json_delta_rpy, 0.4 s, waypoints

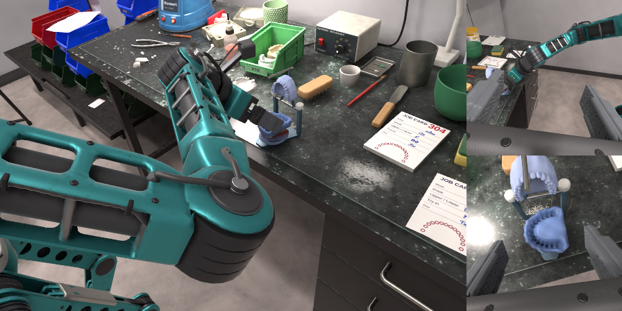R 540 -182 84, 67 -9 -73, -13 -99 0, 94. L 328 116 365, 16 -96 -25, -98 -12 -14, 94. Camera 135 -576 501, 47 57 -68, 70 -70 -10

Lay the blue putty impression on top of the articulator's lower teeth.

{"right": {"position": {"x": -53.6, "y": 6.8, "z": 65.1}, "rotation": {"roll": -0.1, "pitch": 0.2, "yaw": -0.1}}}
